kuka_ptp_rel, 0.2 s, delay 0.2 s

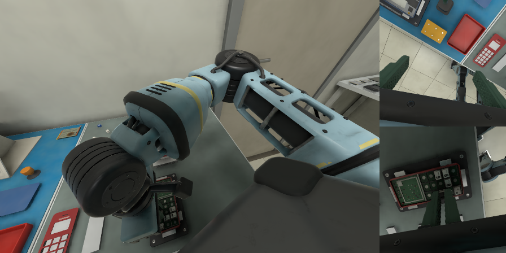R joints 133 15 -93 124 101 -90 -142, 326 -32 49, -4 -12 -99, -95 32 0, 8. L joints 145 70 -80 114 -70 114 -131, 417 365 213, 0 0 -100, 0 -100 0, 110. Torso joints 300. Base. Head -35 43. Camera 214 -47 404, 60 -42 -68, -57 -82 0

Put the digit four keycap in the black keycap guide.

R: PTP_REL {A1 -0.45, A2 -0.08, A3 -0.44, A4 -0.03, A5 -0.68, A6 0.23, A7 0.03}
R: GRIP(5.6)
